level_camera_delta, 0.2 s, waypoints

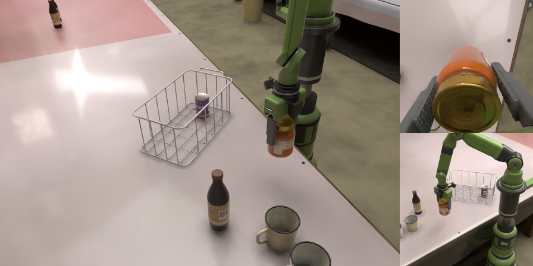R 193 561 724, 0 100 0, 80 0 60, 71. Camera 723, -3 59 80, 100 6 0

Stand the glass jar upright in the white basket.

R467458532500481500490
